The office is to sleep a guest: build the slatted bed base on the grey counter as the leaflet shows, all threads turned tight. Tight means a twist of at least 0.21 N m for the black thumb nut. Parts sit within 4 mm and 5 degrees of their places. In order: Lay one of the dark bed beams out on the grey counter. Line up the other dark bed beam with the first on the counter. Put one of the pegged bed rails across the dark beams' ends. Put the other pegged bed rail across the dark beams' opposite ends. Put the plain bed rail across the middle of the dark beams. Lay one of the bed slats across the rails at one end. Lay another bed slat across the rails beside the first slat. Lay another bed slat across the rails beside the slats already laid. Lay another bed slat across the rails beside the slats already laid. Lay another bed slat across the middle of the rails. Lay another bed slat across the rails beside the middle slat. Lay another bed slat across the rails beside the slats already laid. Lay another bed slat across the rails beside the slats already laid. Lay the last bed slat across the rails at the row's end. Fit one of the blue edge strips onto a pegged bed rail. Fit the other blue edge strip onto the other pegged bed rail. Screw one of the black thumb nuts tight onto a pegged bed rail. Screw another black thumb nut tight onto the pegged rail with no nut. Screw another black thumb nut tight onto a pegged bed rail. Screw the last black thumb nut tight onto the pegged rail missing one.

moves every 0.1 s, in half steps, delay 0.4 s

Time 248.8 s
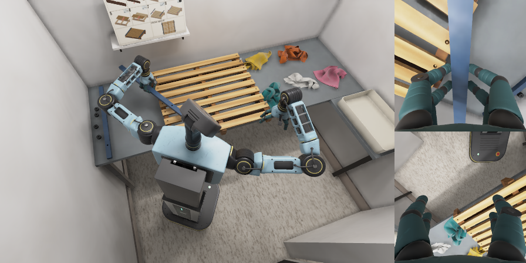C562 R607730392500600500405500530112t519434631i519566631m481566631r481434631e625704323 L429763476500600500435500424024t519519630i519480631m481480631r481519631e392717409

L558490512502492498500
hold
hold
hold
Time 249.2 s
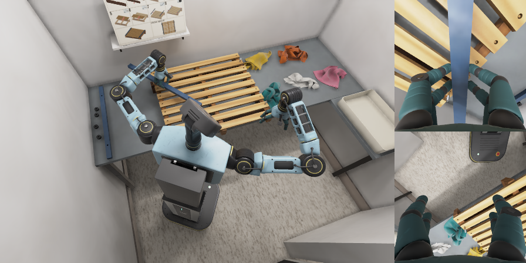C562 R607730392500600500405500530112t519434631i519566631m481566631r481434631e625704323 L451760482500600500445499417024t519519630i519480631m481480631r481519631e405716422

hold
hold
hold
hold
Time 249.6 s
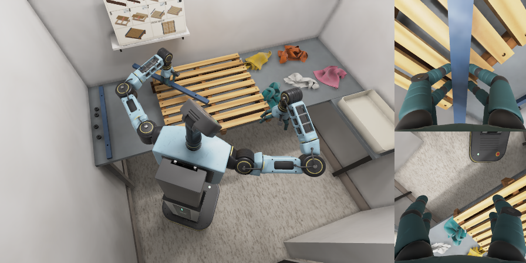C562 R607730392500600500405500530112t519434631i519566631m481566631r481434631e625704323 L458759484500600500448500415024t519519630i519480631m481480631r481519631e410716425

L498498498
L496498499
hold
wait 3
B503499494
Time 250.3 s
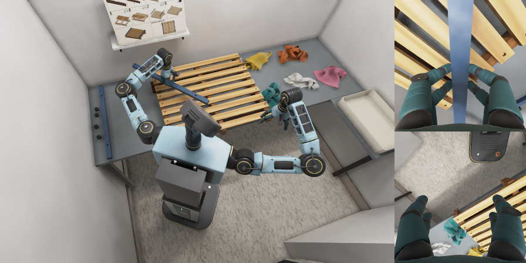C562 R607730392500600500405500530112t519434631i519566631m481566631r481434631e625704323 L458759484500600500448500415024t519519630i519480631m481480631r481519631e410716425

B507498483
L502498498 B512497469
B516497457
B520495446
B524494437
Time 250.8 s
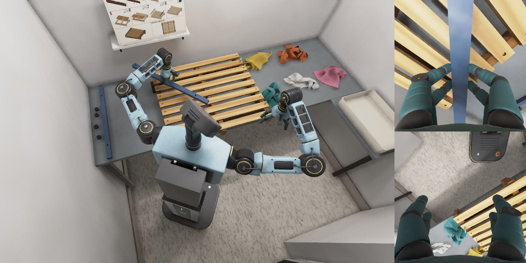C562 R607730391500600500405500531112t519434631i519566631m481566631r481434631e625704323 L459759484501600500447500415024t519519630i519480631m481480631r481519631e410716426

B527493430
B529492424
B530491421
B530491420
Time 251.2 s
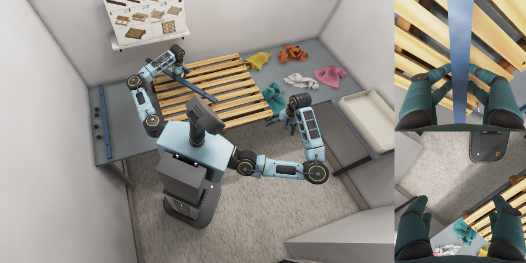C562 R615730385500600500408500540112t519434631i519566631m481566631r481434631e627704314 L476759492501600500440500420024t519519630i519480631m481480631r481519631e425716441

B529492421
B528492424
B526493430
B524494438
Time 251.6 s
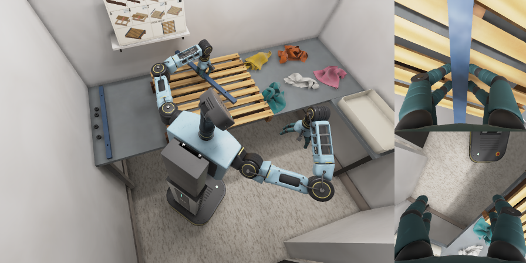C562 R632730367500600500420500560112t519434631i519566631m481566631r481434631e627704296 L522759503501600500422500437024t519519630i519480631m481480631r481519631e457716463

B520495447
B516496457
B512497469
B507498482
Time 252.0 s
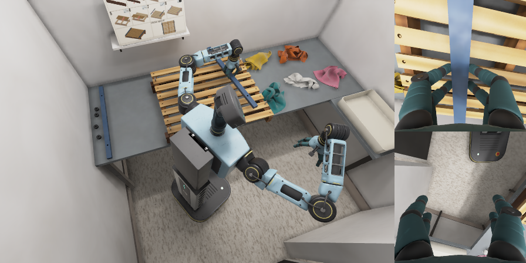C562 R644730346500600500435500576112t519434631i519566631m481566631r481434631e623704278 L566759503500600500410500456024t519519630i519480631m481480631r481519631e494716479

hold
hold
hold
hold
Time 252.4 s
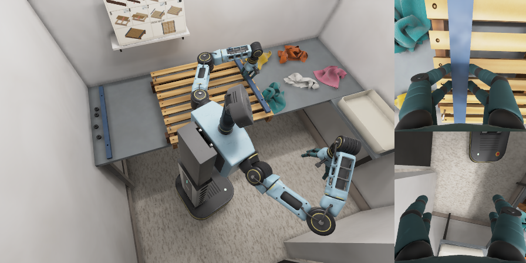C562 R649730333500600500446500584112t519434631i519566631m481566631r481434631e619704268 L592759499500600500405500468024t519519630i519480631m481480631r481519631e517716484

hold
hold
Lt500480492i500533482
hold
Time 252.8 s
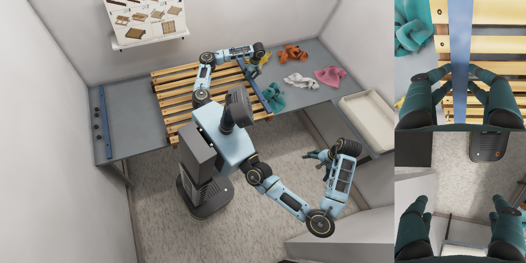C562 R648730331500600500447500585112t519434631i519566631m481566631r481434631e618704267 L594758498501600500405500469024t519519630i519480631m481480631r481519631e519716484

hold
hold
hold
L511492508
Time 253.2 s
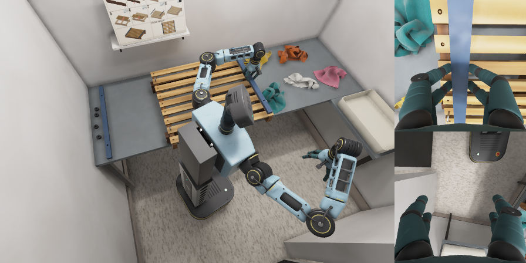C562 R649730331500600500447500585112t519434631i519566631m481566631r481434631e618704267 L594759498500600500405500469024t519519630i519480631m481480631r481519631e519716484

L523488519498500500500
L537492529
L541502534498500498500
L541512534
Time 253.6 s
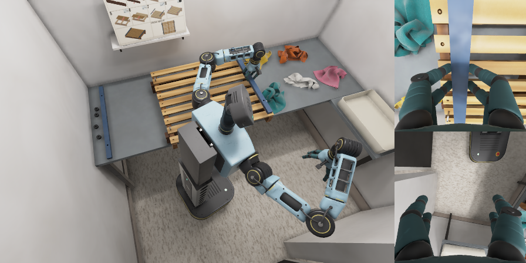C562 R649730331500600500447500585112t519434631i519566631m481566631r481434631e618704267 L594759498500600500405500469024t519519630i519480631m481480631r481519631e519716484

L535516531500500498500
L523520521
L510520511
L502516502
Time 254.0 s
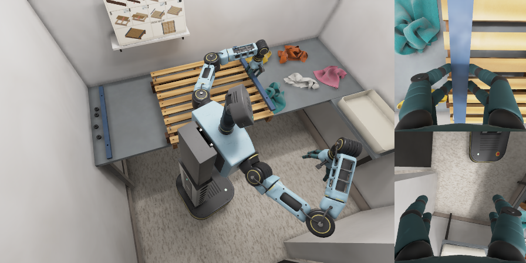C562 R649730331500600500447500585112t519434631i519566631m481566631r481434631e618704267 L600758503500600498405500469024t519519630i519480631m481480631r481519631e526715483

L498510500
hold
hold
hold
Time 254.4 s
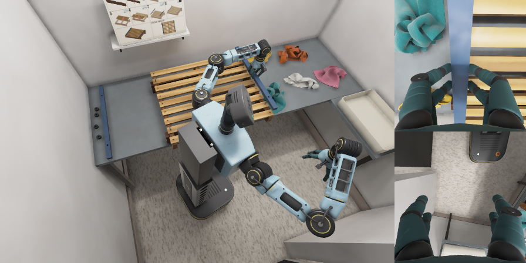C562 R649730331500600500447500585112t519434631i519566631m481566631r481434631e618704267 L604762506501600498405500469024t519519630i519480631m481480631r481519631e532716481

hold
L496500499
hold
L496504499
L498506498
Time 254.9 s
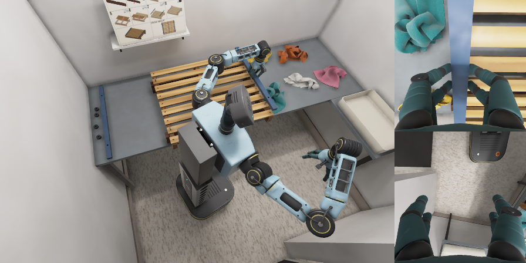C562 R649730331500600500447500585112t519434631i519566631m481566631r481434631e618704267 L604763506501600498405500469024t519519630i519480631m481480631r481519631e532717481

L498512498
L498514498
L498516498
L496516499
L496518499
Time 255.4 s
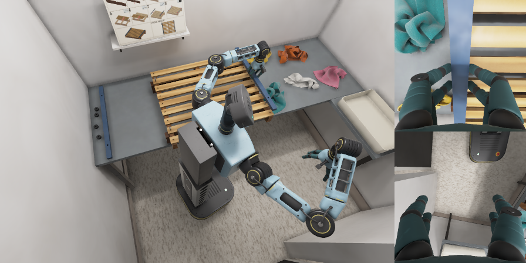C562 R649730331500600500447500585112t519434631i519566631m481566631r481434631e618704267 L604764506501600498405500469024t519519630i519480631m481480631r481519631e532717481

L498518498
L498512498
hold
hold
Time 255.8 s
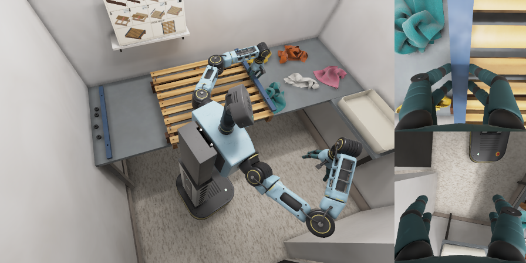C562 R649730331500600500447500585112t519434631i519566631m481566631r481434631e618704267 L604766506501600498405500469024t519519630i519480631m481480631r481519631e531718481

hold
L498510498
L498522498502500500500
L498532498
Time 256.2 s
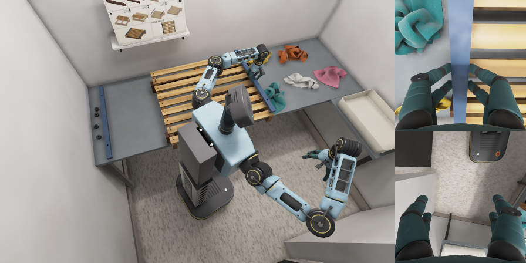C562 R649730331500600500447500585112t519434631i519566631m481566631r481434631e618704267 L604769506501600498405500469024t519519630i519480631m481480631r481519631e531719481

L498534498504500501500t500485495i500526488m500526488r500474488
L498524498t500495498i500509497m500509497r500491497
Lt500501500i500499500m500499500r500501500
Lt500503500i500497500m500497500r500503500
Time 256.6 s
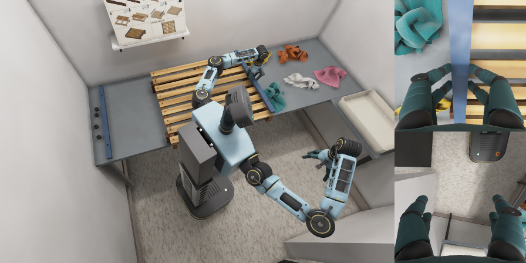C562 R649730331500600500447500585112t519434631i519566631m481566631r481434631e618704267 L604771506501600499405501469024t519519630i519480631m481480631r481519631e531720481

Lt500504500i500495500m500495500r500505500
Lt500506500i500494500m500495500r500506500
Li500496500
hold
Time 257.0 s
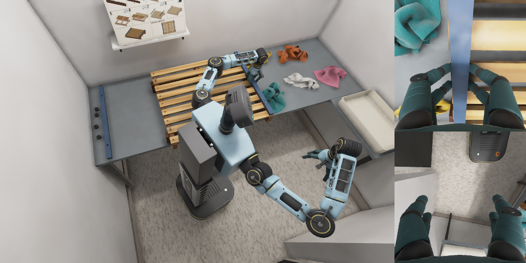C562 R649730331500600500447500585112t519434631i519566631m481566631r481434631e618704267 L604775506500600500405500469027t519521630i519478631m481478631r481521631e531721481

hold
hold
L498476498
L498454498500502500500
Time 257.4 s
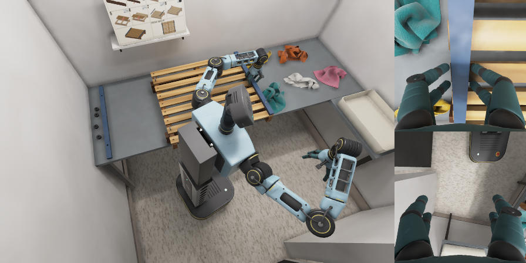C562 R649730331500600500447500585112t519434631i519566631m481566631r481434631e618704267 L604775506500600500405500469039t519527631i519473631m481473631r481527631e531722481

L492436499500508500500e498470502
L481430497500514500500
L461436496500524500500
L440446492500534500500
L416468492500542500500
